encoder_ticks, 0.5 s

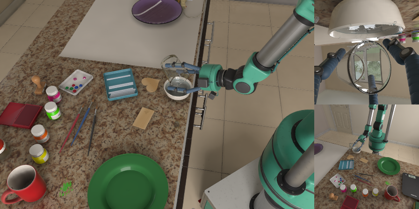R joints -34 -16 50 128 1 -53 -38, 526 325 99, 79 51 -33, -60 55 -58, 93. Torso joints 152. Camera -124 759 864, 55 -31 -77, -50 -86 -2
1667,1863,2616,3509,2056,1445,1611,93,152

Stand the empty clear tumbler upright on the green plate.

1657,1846,2561,3525,2053,1559,1739,74,152
